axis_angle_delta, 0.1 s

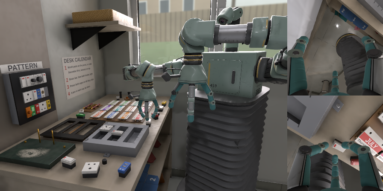R 365 -265 60, 0 0 -100, -80 -60 0, 40, tips 0 -28 147, 24 14 146, -24 14 147. L 489 55 198, 0 0 -100, 0 -100 0, 142, tips 0 82 147, 71 -41 147, -71 -41 147. Base. Camera 1016 361 398, -68 -69 -24, -70 71 -3

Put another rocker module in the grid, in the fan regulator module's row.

right position: -0.4 -0.1 -0.3; rotation: -0.02 0.27 -0.96 1.3; gripper: 4.0; thumb: 0.0 0.0 0.0; index: 0.0 0.0 0.0; middle: 0.0 0.0 0.0
left position: 0.1 0.0 0.0
base: 0.0 0.0 0.0
